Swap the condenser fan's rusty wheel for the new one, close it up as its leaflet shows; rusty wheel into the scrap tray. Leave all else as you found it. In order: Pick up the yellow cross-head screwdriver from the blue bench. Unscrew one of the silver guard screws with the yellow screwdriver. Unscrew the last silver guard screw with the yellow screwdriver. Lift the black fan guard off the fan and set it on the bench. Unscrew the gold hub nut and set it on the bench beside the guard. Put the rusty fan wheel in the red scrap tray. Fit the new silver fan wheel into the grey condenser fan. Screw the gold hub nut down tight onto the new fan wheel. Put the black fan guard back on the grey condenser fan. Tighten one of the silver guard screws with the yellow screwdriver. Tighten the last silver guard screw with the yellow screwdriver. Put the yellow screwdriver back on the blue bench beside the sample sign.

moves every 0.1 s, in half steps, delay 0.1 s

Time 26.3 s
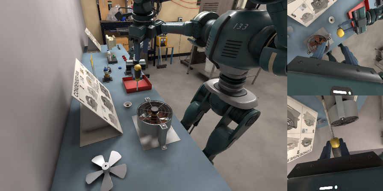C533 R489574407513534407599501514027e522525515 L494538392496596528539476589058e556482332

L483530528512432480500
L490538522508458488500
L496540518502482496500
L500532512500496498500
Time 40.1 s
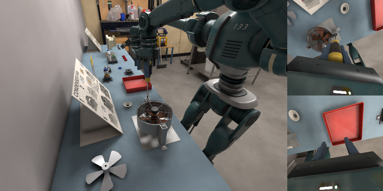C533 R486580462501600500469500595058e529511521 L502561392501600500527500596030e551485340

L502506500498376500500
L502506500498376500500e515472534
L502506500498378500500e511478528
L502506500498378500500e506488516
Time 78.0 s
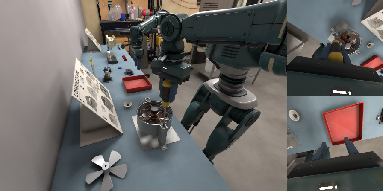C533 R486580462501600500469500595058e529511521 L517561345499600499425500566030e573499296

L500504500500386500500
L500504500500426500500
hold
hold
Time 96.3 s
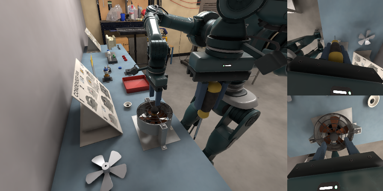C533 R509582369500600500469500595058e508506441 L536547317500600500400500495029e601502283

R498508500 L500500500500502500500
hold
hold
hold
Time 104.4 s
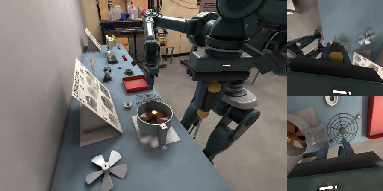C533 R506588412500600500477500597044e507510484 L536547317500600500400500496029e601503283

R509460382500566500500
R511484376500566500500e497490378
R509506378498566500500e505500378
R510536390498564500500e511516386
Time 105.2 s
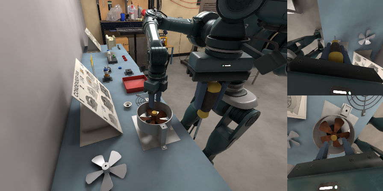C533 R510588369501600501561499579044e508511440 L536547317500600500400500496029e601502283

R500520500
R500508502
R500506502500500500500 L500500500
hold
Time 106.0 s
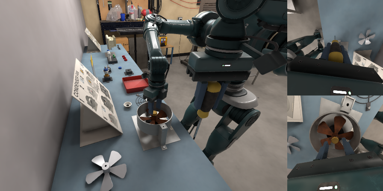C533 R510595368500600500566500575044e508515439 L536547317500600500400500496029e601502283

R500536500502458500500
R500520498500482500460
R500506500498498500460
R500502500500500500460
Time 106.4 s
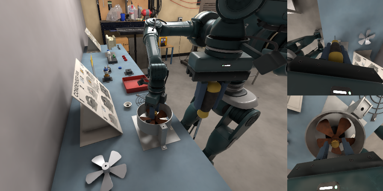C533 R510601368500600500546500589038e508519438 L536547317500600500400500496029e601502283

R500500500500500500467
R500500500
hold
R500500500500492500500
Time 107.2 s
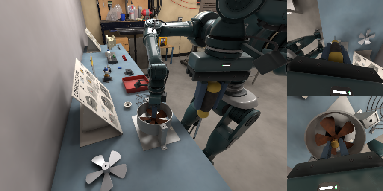C533 R510601368500600500505500600025e507520438 L536547317500600500400500496029e601502283

R500500500502378500500
R500500500502378498500
R500500500502380500500
R500500500502380500500
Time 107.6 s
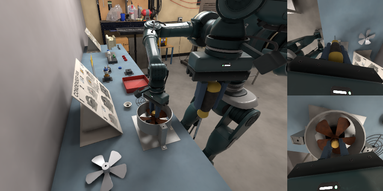C533 R510601368500600500426500568025e507522439 L536547317500600500400500496029e601502283

R500500500502380500500
R500500500502380500500
R500500500500378500500
R500500500500380500500
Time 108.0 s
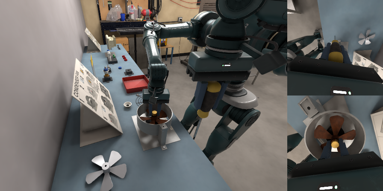C533 R510601368500600500401500488025e507523439 L536547317500600500400500496029e601502283

R500500500502380500500
R500500500502380500500
R500500500502380500500
R500500500502380498500
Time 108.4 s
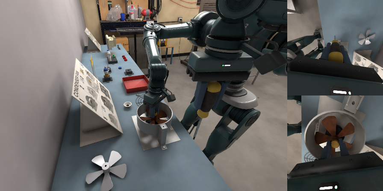C533 R510601368500600500445500417025e507524440 L536547317500600500400500496029e601502283

R500500500502378498500
R500500500502380500500
R500500500502380500500e500494500
R500500500502378500500 Le500496502
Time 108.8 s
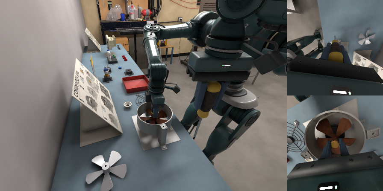C533 R510601368500600500528500404025e507525440 L536547317500600500400500496029e601502283

R500500500502378500500
R500500500502388500500
R500500500502428500500
hold
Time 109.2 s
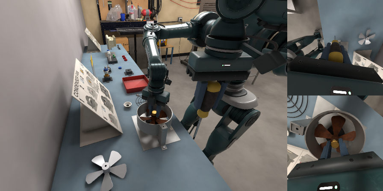C533 R510601368500600499589499455025e507524440 L536547317500600500400500496029e601502283

hold
hold
R500500500500500502512
hold
hold
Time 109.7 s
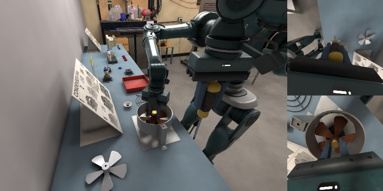C533 R510601368500600500591499459025e507524440 L536547317500600500400500496029e601502283

R500500500502500500500
R500500500502524500500
R500500500500568500500
R500500502498602500500
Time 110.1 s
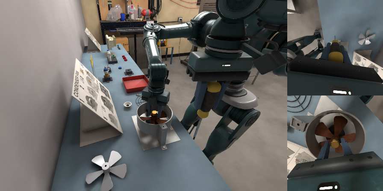C533 R510601368500600500589500454037e507524440 L536547317500600500400500496029e601502283

R500500502498614500500
R500500500500614500500
R500500498500616500500
R500500500500614500500
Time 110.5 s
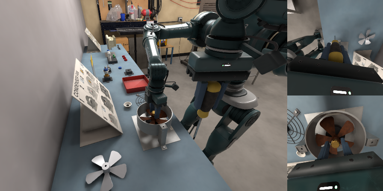C533 R510601368500600500532500405037e507524440 L536547317500600500400500496029e601502283

R500500500498616502500
R500500500498614502500e500490498
R500500500498614500500
R500500500500616500500
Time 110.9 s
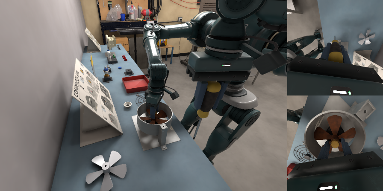C533 R510601368500600500452500412037e507524440 L536547317500600500400500496029e601502283

R500500500500616500500
R500498500500614500500
R500498500498614500500
R500500500498614502500
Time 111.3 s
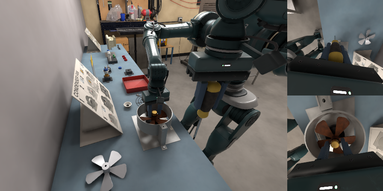C533 R510601368500600500403500476037e507523439 L536547317500600500400500496029e601502283

R500500500500614502500e502488498
R500500500500616500500
R500500500498614500500
R500502500498614500500
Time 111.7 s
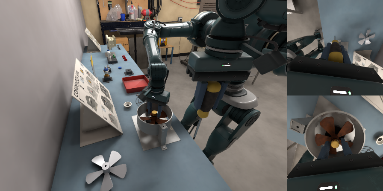C533 R510601368500600500417500556037e507521439 L536547317500600500400500496029e601502283

R500500500500616500500
R500500500500616500500
R500500500500614500500e502490496
R500500500500616500500
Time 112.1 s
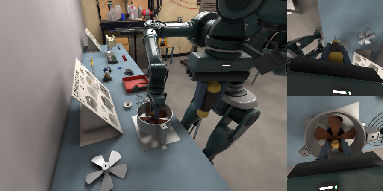C533 R510601368500600500484500599037e507521439 L536547317500600500400500496029e601502283

R500498500500614502500
R502500500500606502500
R502500500498590500500
R500500500498564500463
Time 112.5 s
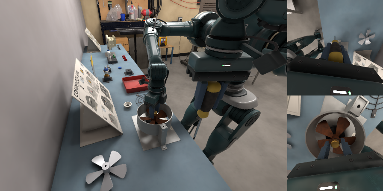C533 R510601368500600500561500579037e508519438 L536547317500600500400500496029e601502283

R498500502500532500500
hold
R500500500
hold
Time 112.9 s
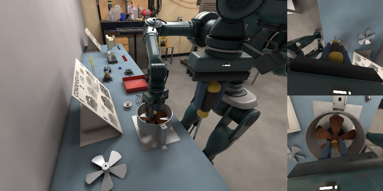C533 R510601368500600500581500559025e508518438 L536547317500600500400500496029e601502283

hold
R500500500500474500500
R500500500500428500500
R500500500502392500500
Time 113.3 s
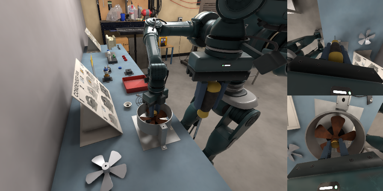C533 R510601368500600500573500569024e508519438 L536547317500600500400500496029e601502283

R500500500502380500500
R500500500502378498500
R500500500502380498500
R500500500502378500500
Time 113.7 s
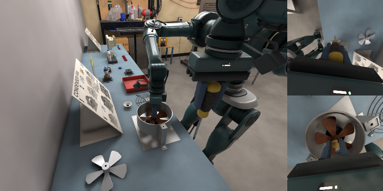C533 R510601368500600500496500600024e507520438 L536547317500600500400500496029e601502283

R500500500502378500500e500502502
R500500500502378500500
R500500500502378500500
R500500500502380500500
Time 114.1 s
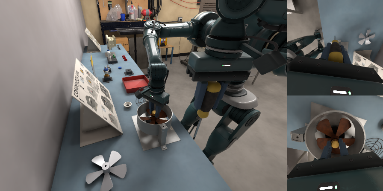C533 R510601368500600500421500561024e507522439 L536547317500600500400500496029e601502283

R500500500502378500500
R500500500502378500500
R500500500502378500500
R500500500502380500500
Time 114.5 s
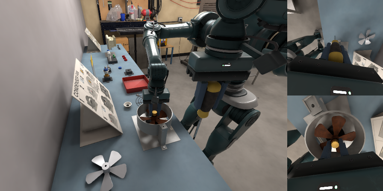C533 R510601368500600500402500478024e507523439 L536547317500600500400500496029e601502283

R500500500500380500500
R500500500500380500500
R500500500502380500500
R500500500502378500500e500494498
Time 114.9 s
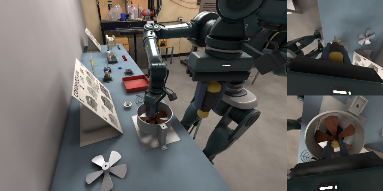C533 R510601368500600500454500411024e507524440 L536547317500600500400500496029e601502283

R500500500502378500500
R500500500502378500500
R500500500502378500500
R500500500502378500500
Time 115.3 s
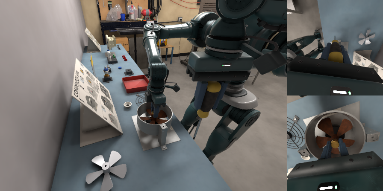C533 R510601368500600499538499407024e507524440 L536547317500600500400500496029e601502283

R500500500504378500500
R500500500504406500500
R500500500502450500500
hold
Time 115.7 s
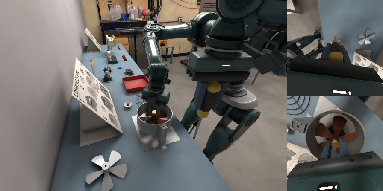C533 R510601368500600500591500458024e507525440 L536547317500600500400500496029e601502283

hold
R500500500500500500513
hold
hold
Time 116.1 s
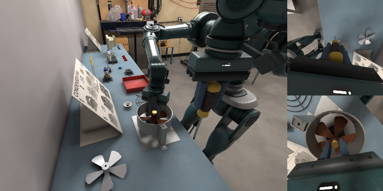C533 R510601368500600500592500460030e507525440 L536547317500600500400500496029e601502283

hold
R500500500500508500500
R500500500500550500500
R500500500500594500500
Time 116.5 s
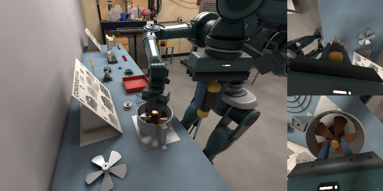C533 R510601368500600500589500455037e507525440 L536547317500600500400500496029e601502283

R500500502500618502500
R500500502500620502500
R500500500498622500500e500492498
R500500500498622500500
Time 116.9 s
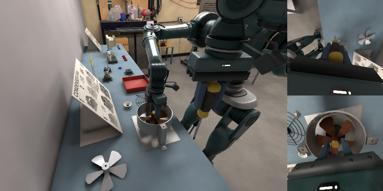C533 R510601368500600500527500404037e507525440 L536547317500600500400500496029e601502283

R500500500498624500500
R500500500500622500500
R498500500500622500500
R500500498500622500500
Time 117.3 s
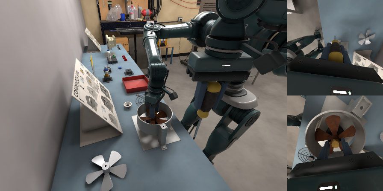C533 R510601368500600500442501418037e507524440 L536547317500600500400500496029e601502283

R500500498498622502500
R502500500498620502500e498490498
R500500502498622500500
R500500500500622500500
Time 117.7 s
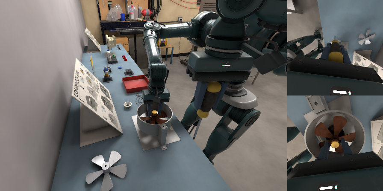C533 R510601368500600500400500493037e507523439 L535547317500600500400500496029e601502283

R500500500500622500500
R500498500500622500500e502490496
R500498500498622502500
R500500500500622502500
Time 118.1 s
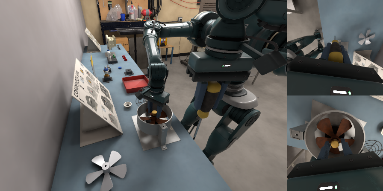C533 R510601368500600500431500572037e507522439 L536547317500600500400500496029e601502283

R500500500500624500500
R500500500498620500500
R500500500498606500500
R500500500500586500463
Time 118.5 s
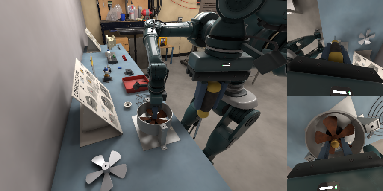C533 R510601368500600500510500599037e507520439 L536547317500600500400500496029e601502283

R500500500500552500500
R500500500500520500500
hold
R500500500500492500500
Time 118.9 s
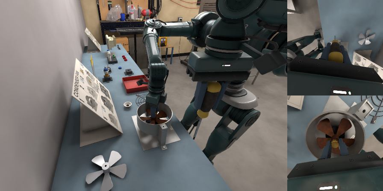C533 R510601368500600500541500591024e507520438 L536547317500600500400500496029e601502283

R500500500500452500500
R500500500502408500500
R500500500502386500500
R500500500502382500500e500500502
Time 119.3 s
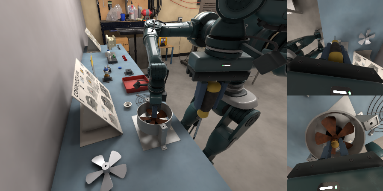C533 R510601368500600500498500600024e507520439 L536547317500600500400500496029e601502283

R500500500502382500500
R500500500502380500500
R500500500502380500500
R500500500502380500500
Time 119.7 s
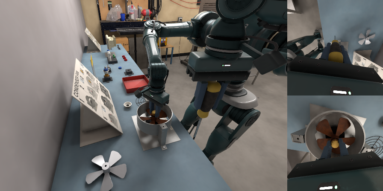C533 R510601368500600500423500564024e507521439 L536547317500600500400500496029e601502283

R500500500502382500500
R500500500502380500500
R500500500502380500500
R500500500502380500500
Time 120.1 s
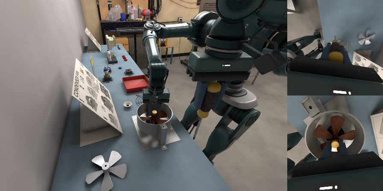C533 R510601368500600500401500484024e507523439 L536547317500600500400500496029e601502283

R500500500502382500500
R500500500502380500500
R500500500500382500500
R500500500502380500500
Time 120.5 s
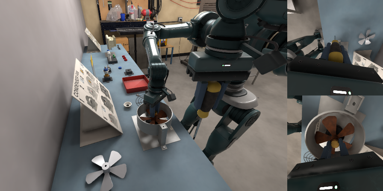C533 R510601368500600500447500415024e507524440 L536547317500600500400500496029e601502283

R500500500502380500500
R500500500502380498500
R500500502502382498500
R500500502502380500500
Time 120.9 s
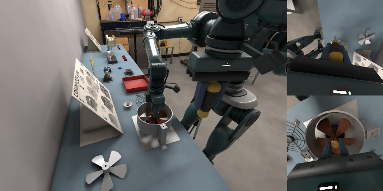C533 R510601368500600500530500404024e507525440 L536547317500600500400500496029e601502283

R500500502502382500500
R500500502502390500500
R500500502502428500500e500492496
R500500502502472500500
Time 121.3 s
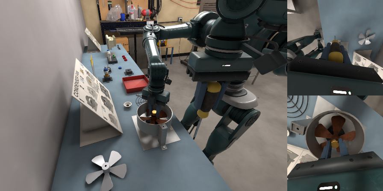C533 R510601368500600499589499455024e507525441 L536547317500600500400500496029e601502283

hold
hold
R500500502502500500513
hold
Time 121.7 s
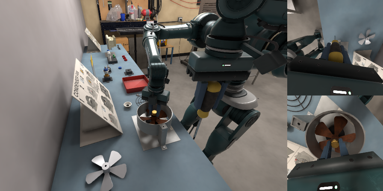C533 R510601368500600500592499460024e507524440 L536547317500600500400500496029e601503283

R500500500
hold
R500500498500510502500
R500500500500550502500
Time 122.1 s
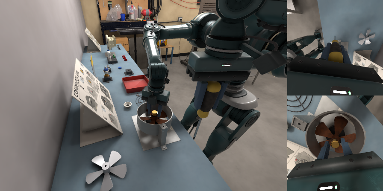C533 R510601368500600500591500459037e507524440 L536547317500600500400500496029e601503283

R500500500498594500500
R500500500498616500500
R500500500498620500500
R500500500500622500500
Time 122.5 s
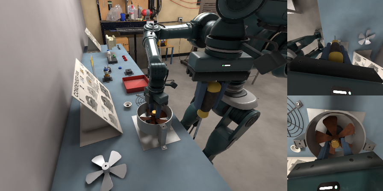C533 R510601368500600500547500412037e507524440 L536547317500600500400500496029e601503283

R500500500500622500500e502490496
R500500500500622500500
R500500500498624502500
R500500500498624502500
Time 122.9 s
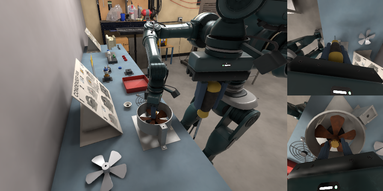C533 R510601368500600500462501407037e507523439 L536547317500600500400500496029e601503283

R500500500498624500500
R500500500500622500500
R500500500500624500500e502490496
R500498500500624500500
